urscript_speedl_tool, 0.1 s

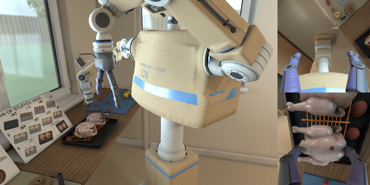R -328 573 1194, 16 99 -4, -96 16 23, 109, tips 0 -64 147, 0 62 147. L -109 205 579, 0 100 0, -55 0 83, 126, tips 0 75 146, 0 -74 147. Base. Camera 659, -1 32 95, 100 3 0

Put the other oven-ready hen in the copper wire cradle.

speedl(in_tool([0.000, 0.000, 0.000, 0.00, 0.00, 0.00]), a=5) # right
rq_move(60) # right
set_thumb([0.000, -0.120, -0.030]) # right
set_index([0.000, 0.200, -0.010]) # right
speedl(in_tool([0.000, 0.000, 0.000, 0.00, 0.00, 0.00]), a=5) # left
rq_move(0) # left
set_thumb([0.000, 0.000, 0.000]) # left
set_index([0.000, 0.000, 0.000]) # left
set_base([0.000, 0.000, 0.00])
